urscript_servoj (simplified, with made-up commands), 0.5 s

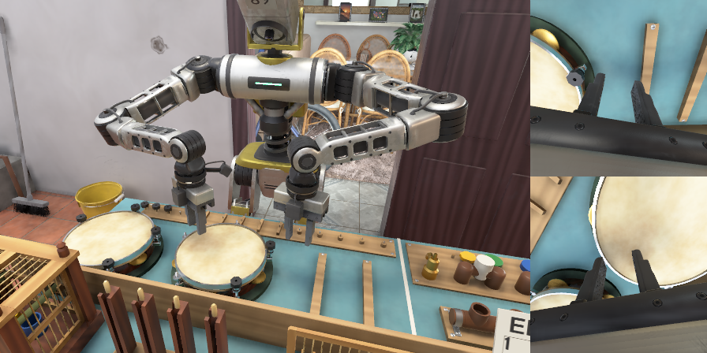R joints 68 34 -77 107 -108 95 105, 407 -107 902, 0 0 -100, 57 82 0, 36. L joints 90 41 -103 111 -94 78 57, 398 144 910, 0 0 -100, 24 97 0, 37. Torso joints 432. Base. Camera 998 214 1398, -85 -21 -48, -25 97 0
right: servoj([1.1808, 0.5870, -1.3481, 1.8626, -1.8846, 1.6620, 1.8341])
right: rq_move(171)
left: servoj([1.5766, 0.7148, -1.8050, 1.9421, -1.6488, 1.3565, 0.9929])
left: rq_move(169)
set_torso([0.432])
set_base([0.000, 0.000, 0.0000])

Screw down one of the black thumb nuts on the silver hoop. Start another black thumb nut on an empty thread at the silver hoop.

right: servoj([1.1488, 1.0102, -1.3952, 2.2536, -1.8567, 1.5672, 0.9744])
left: servoj([1.5370, 0.5354, -1.7668, 1.8601, -1.6660, 1.3744, 2.1098])
set_base([0.000, 0.000, -0.0002])
